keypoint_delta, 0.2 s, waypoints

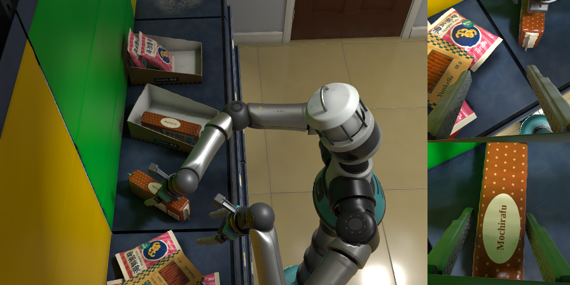R -222 1402 812, -47 82 32, 56 0 83, 67. L -57 1290 636, -59 77 26, 40 0 91, 75. Camera 2643, -2 81 58, 100 3 0

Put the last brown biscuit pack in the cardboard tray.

R501499500504501506495501493 L499499500503502501501502502
